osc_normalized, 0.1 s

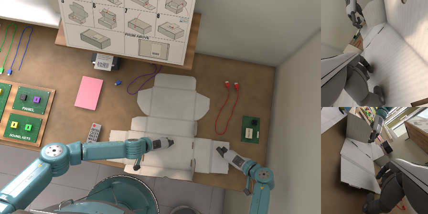R 409 -480 25, 29 7 -95, 43 88 20, 27, tips 17 18 106, 16 77 107, 6 44 75. L 418 -182 -2, 21 6 -98, -28 96 0, 24, tips 14 -19 106, 17 -73 105, 6 -44 72. Base. Camera 292 -204 1286, 22 3 -98, 14 -99 0

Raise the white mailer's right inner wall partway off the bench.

[0.001, 0.003, -0.028, 0.000, 0.000, 0.000, 0.43, 0.000, 0.000, 0.000, 0.000, 0.000, 0.000, 0.000, 0.000, 0.000, 0.000, 0.000, 0.000, 0.000, 0.000, 0.000, 0.43, 0.000, 0.000, 0.000, 0.000, 0.000, 0.000, 0.000, 0.000, 0.000, 0.000, 0.000, 0.000]
